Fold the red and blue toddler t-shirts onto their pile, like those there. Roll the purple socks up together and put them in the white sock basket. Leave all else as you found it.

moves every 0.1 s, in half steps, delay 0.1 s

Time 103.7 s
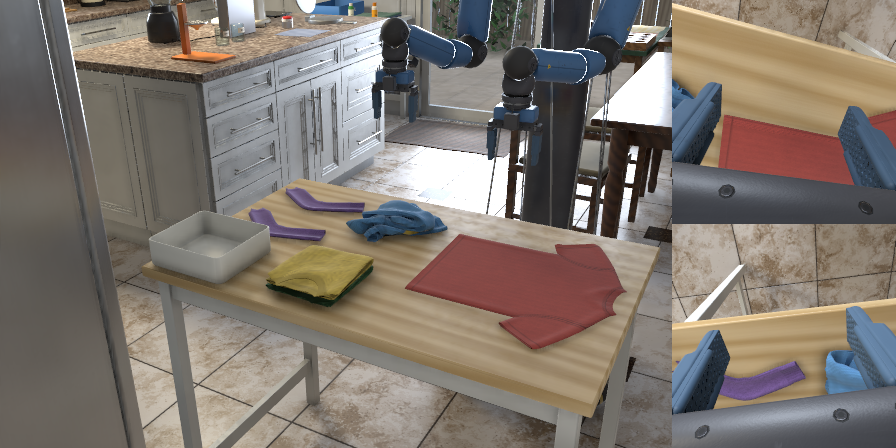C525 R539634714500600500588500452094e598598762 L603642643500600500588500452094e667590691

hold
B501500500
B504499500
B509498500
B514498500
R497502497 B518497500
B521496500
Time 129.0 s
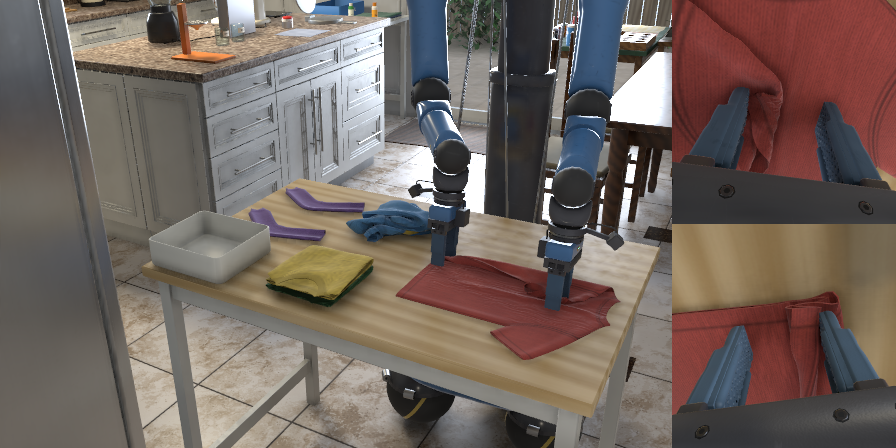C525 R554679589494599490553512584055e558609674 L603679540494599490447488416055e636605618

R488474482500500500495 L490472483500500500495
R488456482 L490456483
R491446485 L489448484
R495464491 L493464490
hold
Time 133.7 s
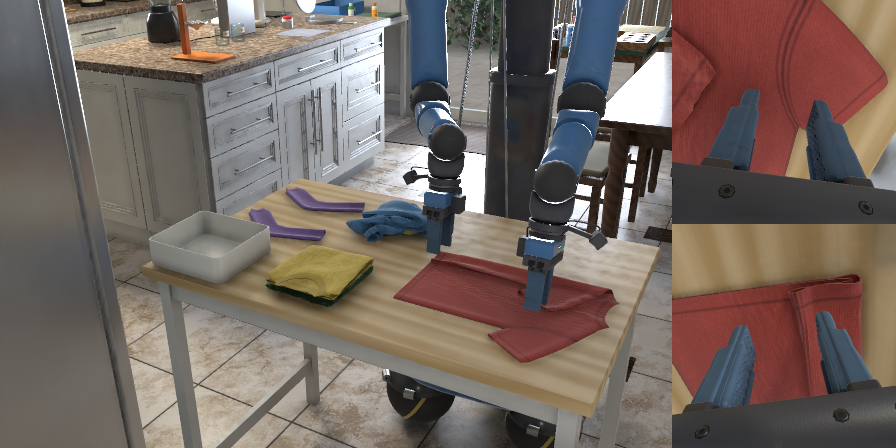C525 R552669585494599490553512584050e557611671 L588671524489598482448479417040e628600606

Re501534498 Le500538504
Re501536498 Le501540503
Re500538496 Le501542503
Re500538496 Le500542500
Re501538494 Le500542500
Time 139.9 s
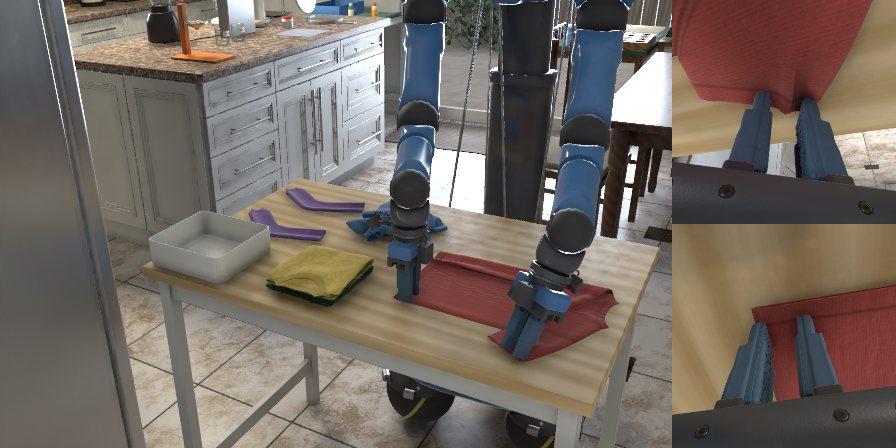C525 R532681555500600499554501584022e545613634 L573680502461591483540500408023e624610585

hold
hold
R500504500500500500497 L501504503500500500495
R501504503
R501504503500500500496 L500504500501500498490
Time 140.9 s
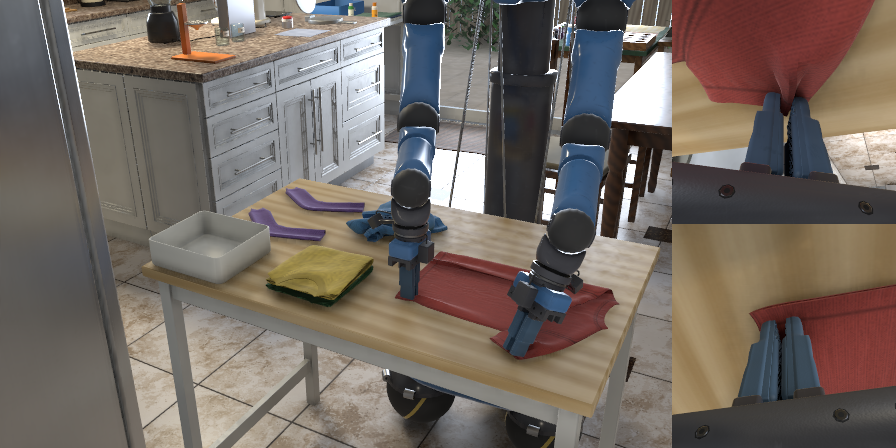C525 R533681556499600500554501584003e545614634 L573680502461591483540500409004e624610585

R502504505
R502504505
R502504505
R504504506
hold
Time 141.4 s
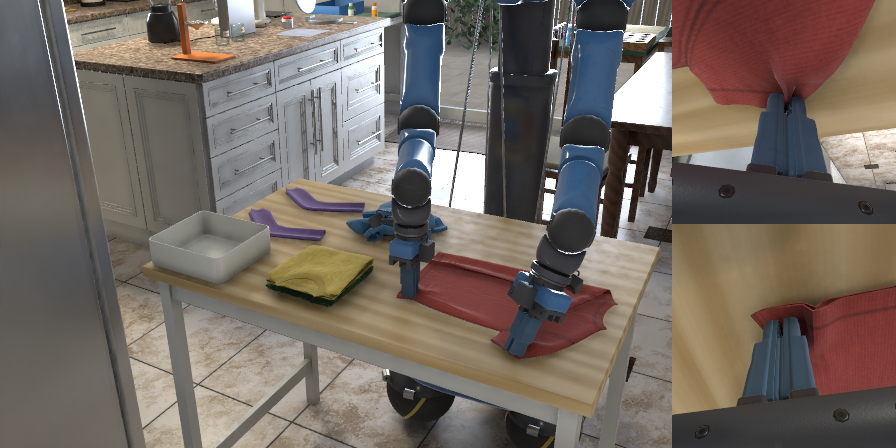C525 R533681557500600499554501584003e546616636 L573680502461590483540500409004e624611585

hold
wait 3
R502498505497500503500 L505488509497500501500
R503492508493500506500 L511472516497500503500
R505488509491500505500 L513464521495500502500
R507486510490500507500 L514462524494500504500
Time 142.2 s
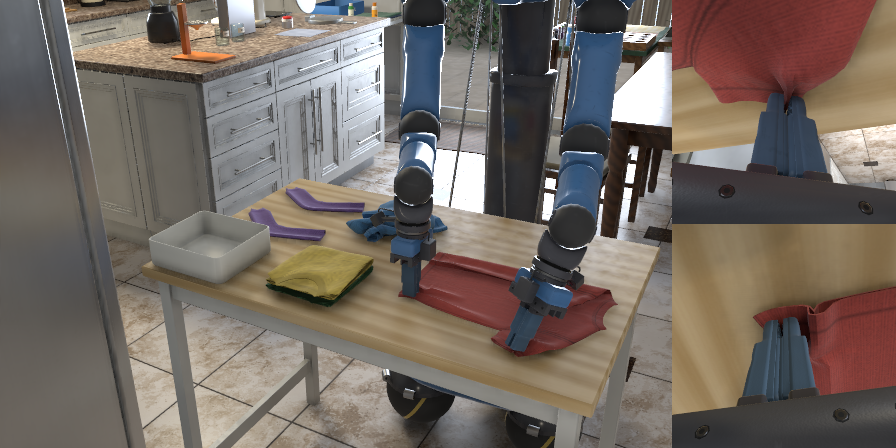C525 R534681557498600497554504584003e547620639 L574677504460590481540499409004e626617589

R507488510490500507500 L515466526494500504500
R505490509489500506500 L515466524494500504500
R503490508488500508500 L515468526494500504500
R505490509488500508500 L516468527494502504500
R507490510488500508500 L518472528494502504500
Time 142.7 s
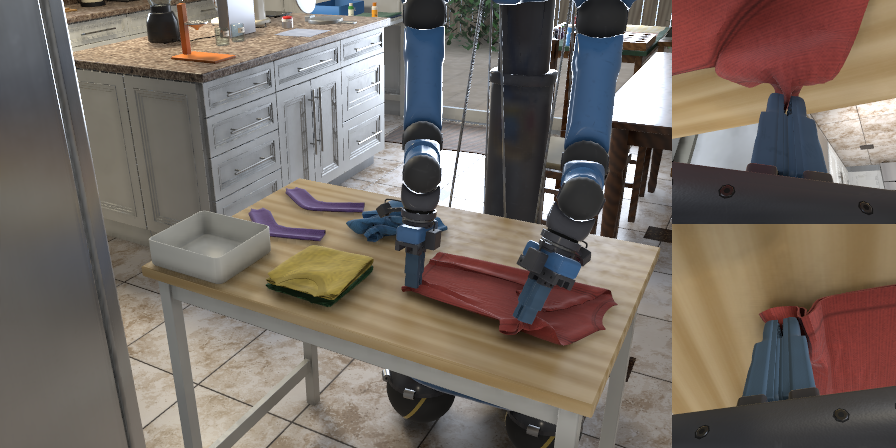C525 R535677560491599486553516583003e550629647 L578668510457587476541495409004e630629599

R507492510490500509500 L519476530494500504500
R505494509490500507500 L519482530496500505500
R505496509490500507500 L518484528496500505500
R505496509489500506500 L517486530495500502500
R507496510489500506500 L518488532495500502500
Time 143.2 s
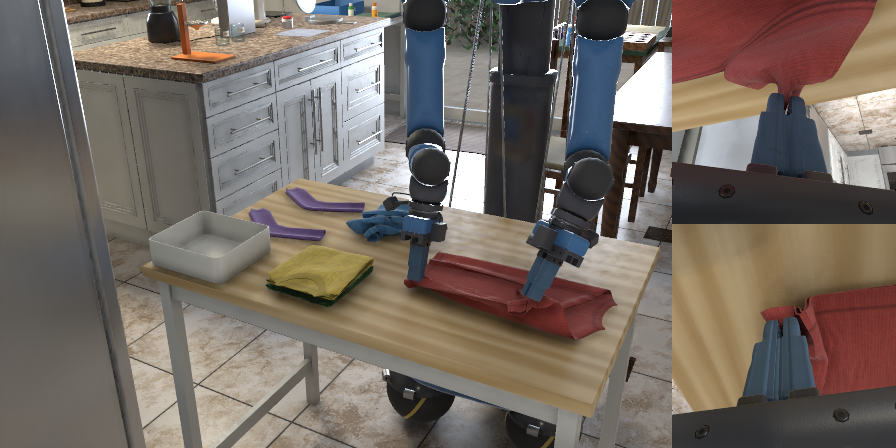C525 R537675562485596476552528581003e553636654 L583661518454584471541491409004e635637607

R507496510490500507500 L520488533497500503500
R507496510490500507500 L520490533496500505500
R505498509488500508500 L521492531494500504500
R505498509488500508500 L521496531
R507500510490500507500 L520500533497500503500
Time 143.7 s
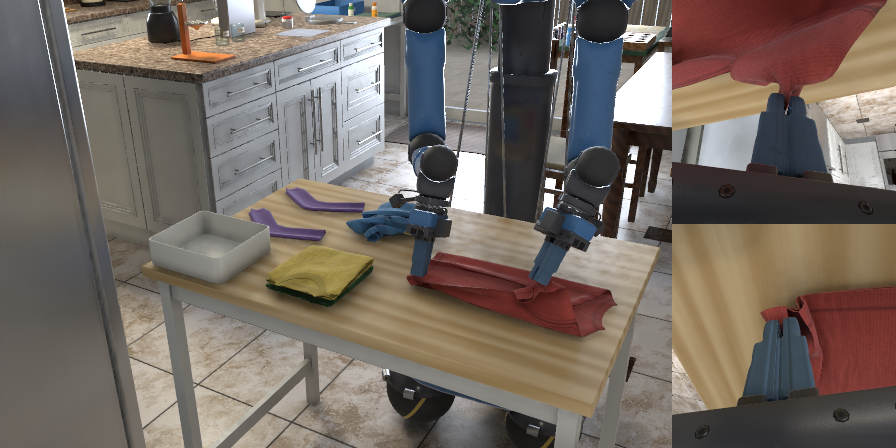C525 R538674565479592466549540577002e555641662 L589659527452581467541488410004e639643616

R506500511490500507500 L519504535496500505500
R506500511489500506500 L521506536494500504500
R507502510489500506500 L522508534495500502500
R508502512490500507500 L522512534497500503500
R506502511490500509500 L522514534497500503500
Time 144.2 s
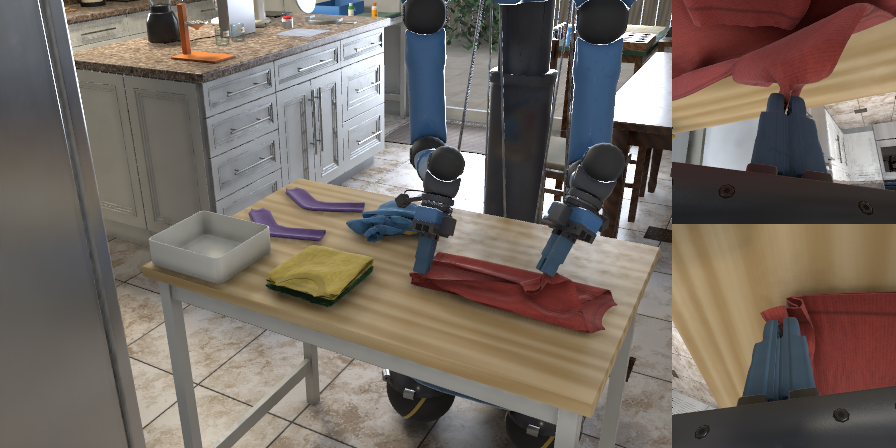C525 R540675567473586457547550573002e557645669 L594660537449578463542485410004e644649627

R507504510488500508500 L520514533495502502500
R507502510489500506500 L518514532495502502500
R505502509491500505500 L517516530497500503500
R505504509491500505500 L516518527497500503500
R505504509490498507500 L517520525497500503500
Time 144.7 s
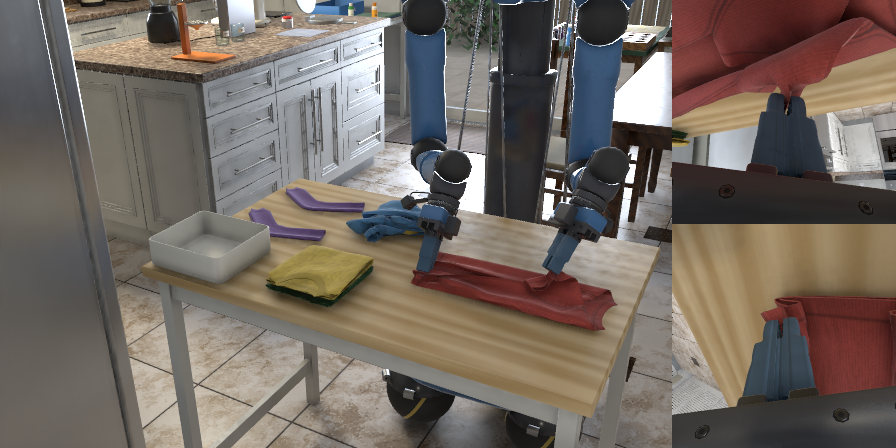C525 R542675570468580449543560567002e558649677 L600664545447575461542483411004e648652639

R505504509490498507500 L515522524495500502500
R506504507491500505500 L515524524495500502500
R505506509491502505500 L514526524497500503500
R506506507491500505500 L513526521497500503500
R504508506491500505500 L512526518497500503500
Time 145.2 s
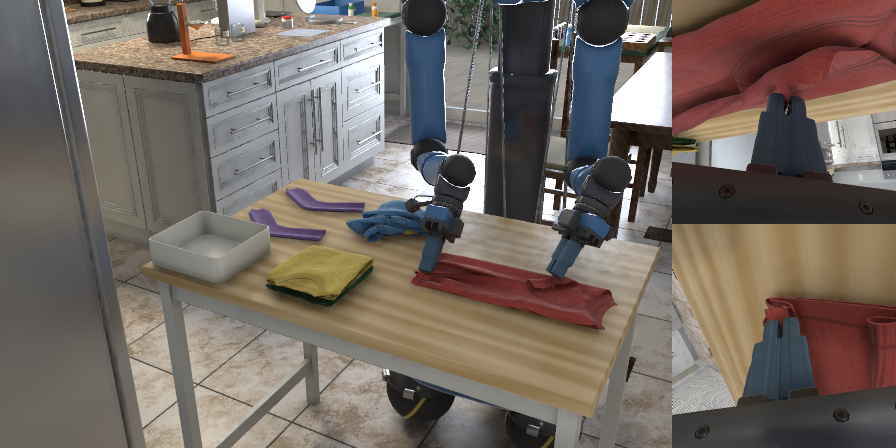C525 R543677572464574443540568562002e559651684 L604670552445572458542480411004e651654651

L509516510
R501500503499500502500
L500500500
hold
hold
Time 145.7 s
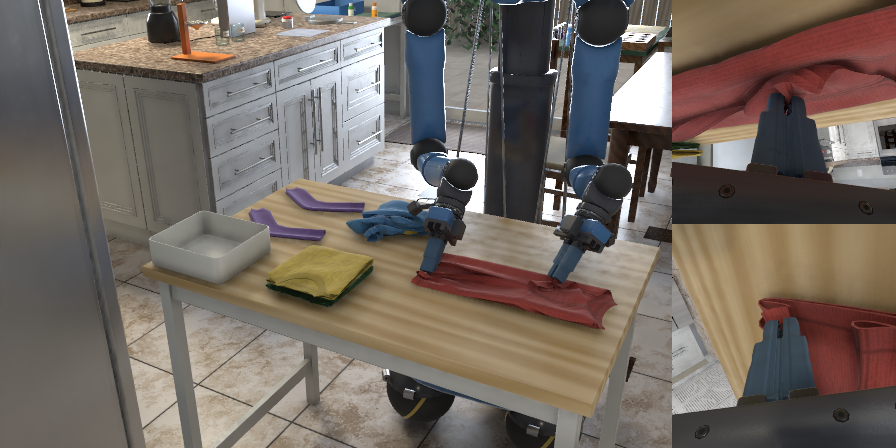C525 R544678573462571440538571560002e559651687 L606674555444571457542479412004e652654656

hold
R500500500
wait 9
R498498499 L493482490
R495496496 L487466479
R494496493 L484460473
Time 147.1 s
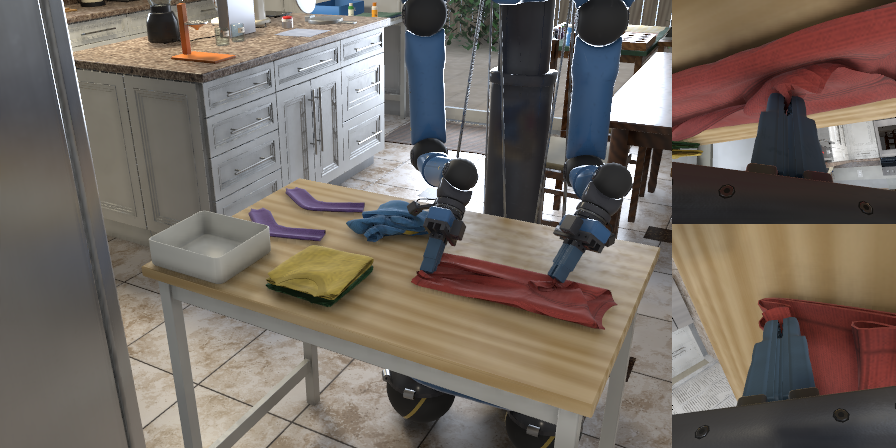C525 R544678573462571440538571560002e559651686 L605672554444571457542479412004e652654654

R494496493 L484462473
R496494494 L482464472
R496494494 L480468471
R495494491 L480468467
R495494491 L479468464
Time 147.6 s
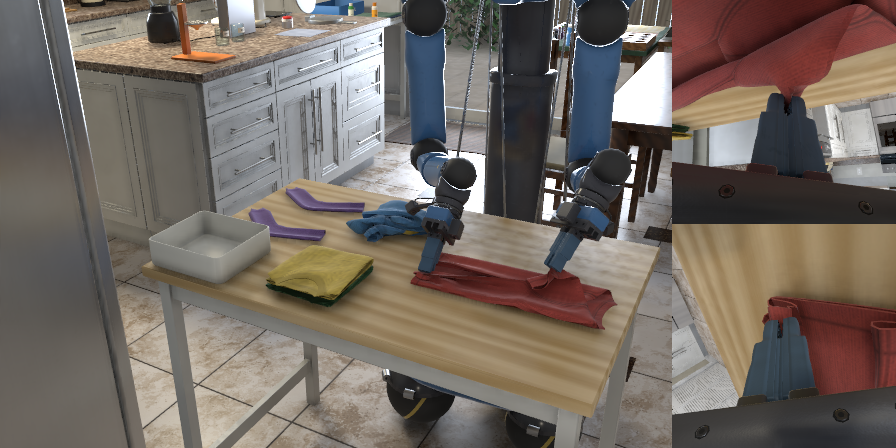C525 R542676571462571440538571560002e559651685 L600662546444571457542479412004e649653643

R495494491 L476468461
R495496491 L474470460
R495496491 L475476463
R494494493 L477484463
R494496493 L477490463
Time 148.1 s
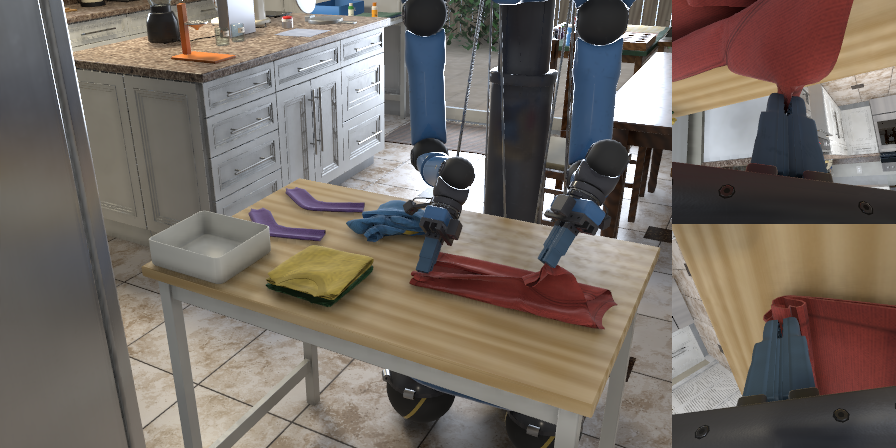C525 R541675569462571440538571560002e559650682 L594655536444571457542479412004e645650630

R494498493 L477494463
R496498494 L483496470
R498498495 L489498480
R500500500497500501500 L499502497495500502500
R502500505497500503500 L509508515492500503500
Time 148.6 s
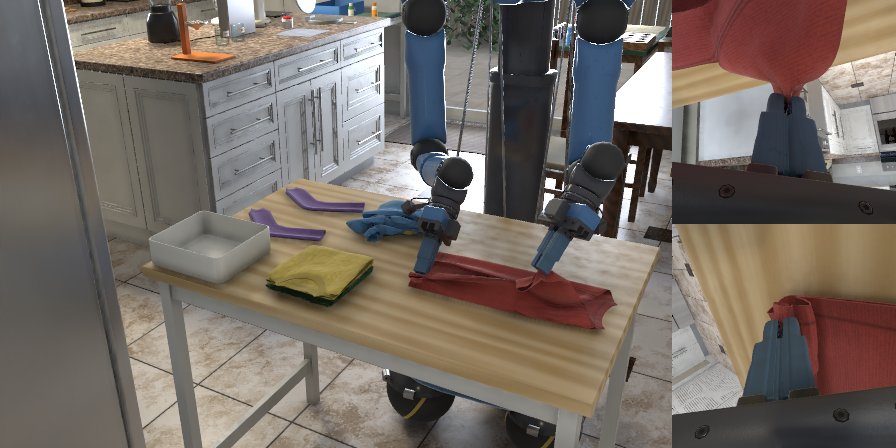C525 R540675567462571440538571560002e559650680 L588653527444571457542480412004e642646621

R507500510497500503500 L520516533491498505500
R506500511495500502500 L525522542491500505500
R506502511495500502500 L529526543493500506500
R509502510497500503500 L527528543493500506500
R507502510497500503500 L524530539491500505500
